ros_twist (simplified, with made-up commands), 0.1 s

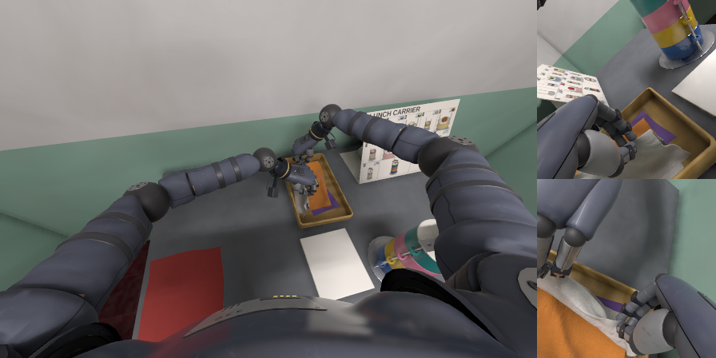R 582 -231 98, -4 -24 -97, 15 96 -25, 0, tips 15 44 122, 21 55 126, 4 53 124, -12 49 122, -28 51 109. L 436 -196 106, -4 -24 -97, 14 96 -24, 0, tips 16 -44 122, 21 -58 125, 4 -58 125, -13 -53 122, -28 -56 109. Base. Head -9 54. Camera 122 -11 666, 58 -9 -81, -15 -99 0

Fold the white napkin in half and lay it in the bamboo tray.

right_twist: {linear: {x: -0.002, y: 0.045, z: 0.029}, angular: {x: 0.00, y: 0.00, z: -0.04}}
right_gripper: {position: 0.000}
right_thumb: {thumb_x: 0.000, thumb_y: 0.000, thumb_z: 0.000}
right_index: {index_x: 0.000, index_y: 0.000, index_z: 0.000}
right_middle: {middle_x: 0.000, middle_y: 0.000, middle_z: 0.000}
right_ring: {ring_x: 0.000, ring_y: 0.000, ring_z: 0.000}
right_little: {little_x: 0.000, little_y: 0.000, little_z: 0.000}
left_twist: {linear: {x: 0.001, y: 0.059, z: 0.029}, angular: {x: -0.01, y: -0.02, z: -0.04}}
left_gripper: {position: 0.000}
left_thumb: {thumb_x: 0.000, thumb_y: 0.000, thumb_z: 0.000}
left_index: {index_x: 0.000, index_y: 0.000, index_z: 0.000}
left_middle: {middle_x: 0.000, middle_y: 0.000, middle_z: 0.000}
left_ring: {ring_x: 0.000, ring_y: 0.000, ring_z: 0.000}
left_little: {little_x: 0.000, little_y: 0.000, little_z: 0.000}
cmd_vel: {linear: {x: 0.000, y: 0.000}, angular: {z: 0.00}}
head: {pan: 0.00, tilt: 0.00}
